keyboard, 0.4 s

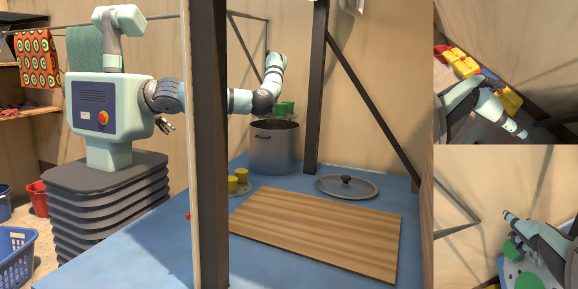R 228 151 1443, -54 48 70, 84 37 39, 0, tips 55 80 67, 19 39 49, 4 38 46. L -241 369 1506, 71 70 9, 45 -36 -82, 81, tips 13 10 103, 18 -89 104, 3 -90 105. Base. Camera 1298, -1 29 96, 100 2 0

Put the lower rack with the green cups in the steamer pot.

R> f19 w1
